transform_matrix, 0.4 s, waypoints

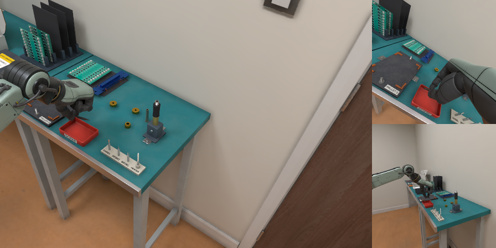R 541 -67 76, 9 9 -99, 96 -28 6, 0, tips 20 45 148, 23 64 150, 8 54 76, -14 52 68. Camera -31 -483 702, 72 10 -69, 25 -96 13
matrix: 0.275 0.958 0.086 0.541 0.955 -0.282 0.088 -0.067 0.109 0.058 -0.992 0.076; gripper: 0.000; thumb: 0.020 0.045 0.148; index: 0.023 0.064 0.150; middle: 0.008 0.054 0.076; ring: -0.014 0.052 0.068

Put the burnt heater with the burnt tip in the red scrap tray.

matrix: 0.280 0.955 0.095 0.540 0.950 -0.290 0.116 -0.067 0.139 0.058 -0.989 0.069; gripper: 0.001; thumb: 0.021 0.054 0.146; index: 0.024 0.056 0.147
